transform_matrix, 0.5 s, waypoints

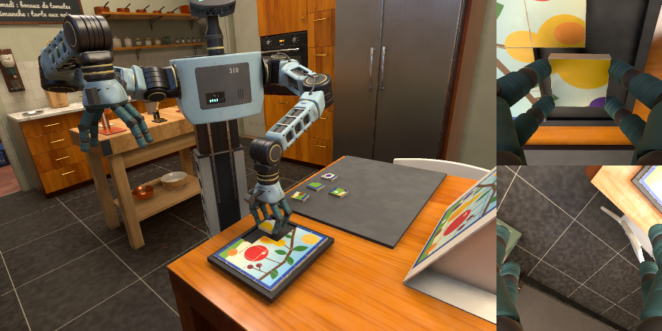R 451 -362 366, -1 0 -100, 43 91 0, 112, tips 19 -66 131, 19 66 131, -19 66 131, -19 -66 131. L 476 -14 60, 0 0 -100, -91 -42 0, 45, tips 19 31 130, 19 -30 131, -19 -30 131, -19 31 131. Base. Camera 1146 -302 526, -88 31 -36, 36 93 -9
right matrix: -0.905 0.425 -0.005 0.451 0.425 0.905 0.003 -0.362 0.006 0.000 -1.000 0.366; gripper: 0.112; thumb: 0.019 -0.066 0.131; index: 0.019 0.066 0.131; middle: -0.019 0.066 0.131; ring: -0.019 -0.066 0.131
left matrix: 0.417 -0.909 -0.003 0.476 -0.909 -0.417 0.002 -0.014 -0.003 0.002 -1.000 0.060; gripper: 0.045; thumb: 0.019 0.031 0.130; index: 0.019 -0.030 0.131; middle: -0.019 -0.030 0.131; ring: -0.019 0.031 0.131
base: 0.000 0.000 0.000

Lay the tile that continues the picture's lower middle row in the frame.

right matrix: -0.905 0.425 -0.006 0.451 0.425 0.905 0.003 -0.362 0.006 0.000 -1.000 0.366
left matrix: 0.424 -0.905 0.005 0.477 -0.905 -0.424 0.001 -0.012 0.001 -0.005 -1.000 0.040; gripper: 0.030; thumb: 0.019 0.023 0.129; index: 0.019 -0.018 0.128; middle: -0.019 -0.018 0.128; ring: -0.019 0.018 0.128
